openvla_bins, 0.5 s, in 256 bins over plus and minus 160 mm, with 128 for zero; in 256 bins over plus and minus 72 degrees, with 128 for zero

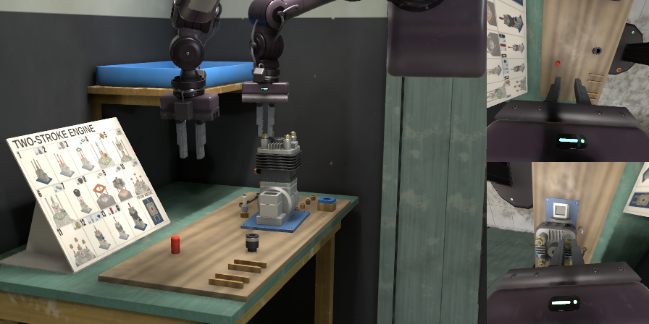R 54 -74 1780, -1 98 17, -99 -3 12, 12. L -106 -20 1503, 3 96 28, 96 5 -29, 26. Base. Camera 475, 0 -98 -17

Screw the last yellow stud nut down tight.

128 128 129 128 229 146 0 128 128 128 128 128 128 61 128 128 128
